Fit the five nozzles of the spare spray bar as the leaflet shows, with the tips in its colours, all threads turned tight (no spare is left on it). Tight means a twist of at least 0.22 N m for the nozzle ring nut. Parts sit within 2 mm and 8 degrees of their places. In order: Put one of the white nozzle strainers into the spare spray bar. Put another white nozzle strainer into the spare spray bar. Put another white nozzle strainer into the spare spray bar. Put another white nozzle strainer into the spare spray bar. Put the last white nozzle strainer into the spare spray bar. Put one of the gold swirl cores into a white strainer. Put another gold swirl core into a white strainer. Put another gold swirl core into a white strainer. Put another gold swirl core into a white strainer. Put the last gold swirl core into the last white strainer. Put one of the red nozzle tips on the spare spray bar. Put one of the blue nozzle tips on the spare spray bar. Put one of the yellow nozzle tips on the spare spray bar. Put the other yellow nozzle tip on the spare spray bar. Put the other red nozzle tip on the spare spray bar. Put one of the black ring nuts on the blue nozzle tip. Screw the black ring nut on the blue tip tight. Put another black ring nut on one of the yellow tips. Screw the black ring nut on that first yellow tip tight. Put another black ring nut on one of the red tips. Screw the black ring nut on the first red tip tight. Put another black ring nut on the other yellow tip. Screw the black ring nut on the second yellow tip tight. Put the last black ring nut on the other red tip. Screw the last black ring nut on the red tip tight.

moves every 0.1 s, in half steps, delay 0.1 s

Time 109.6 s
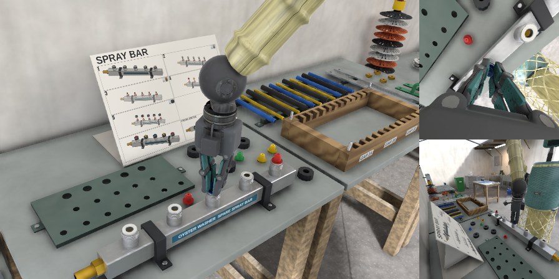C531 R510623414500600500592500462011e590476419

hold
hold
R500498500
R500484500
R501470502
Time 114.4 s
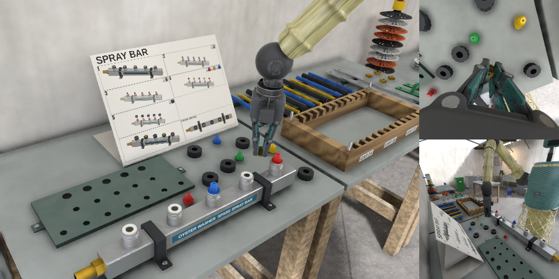C531 R540626457500600500600500497011e622482451

R470458415498466501497
R475468424498474501497
R480482445498484501497
R485492463498492501497
R493498481498498501497
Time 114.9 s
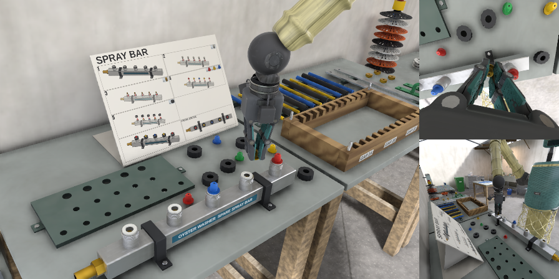C531 R534619440500600500598500518011e620477445

R498500494500500500497
R502500499500500500497
R500500500500500500497
R500500500500502500497
R500500500500502500497
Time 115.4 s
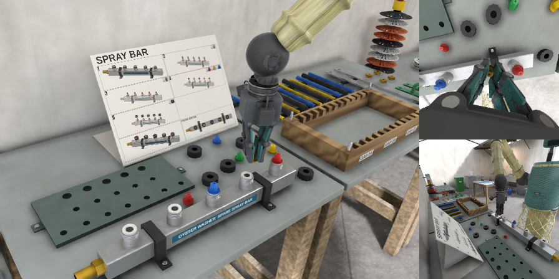C531 R533619439500600500598500518011e619477445

R500498500500500500497
R500498500500500500497
R500500500500500500497
R499500498500500500497
R493500483500500500497e493502498
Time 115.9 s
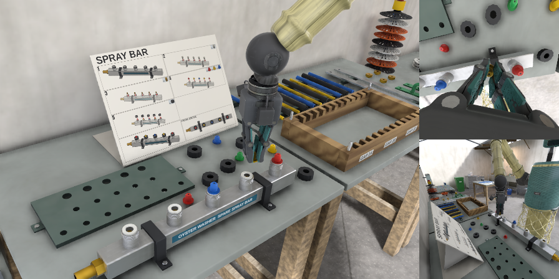C531 R533618439500600500598500517011e619477445

R488500466500500500497
R486504458500500500497
R485504461500500500497
R489506474500500500497
R494510487500502500497
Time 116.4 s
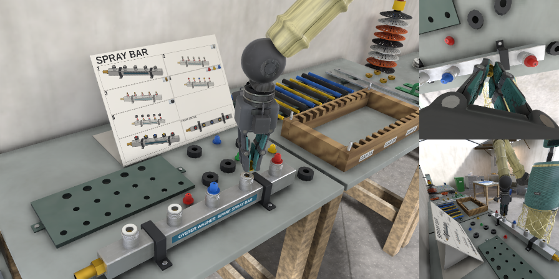C531 R530620430500600500598500517011e613476440

R498512494500520500497
R499512496500542500497e480492474
R499508496500554500497e479488471
R499506498500556500497
R501506502500550500504
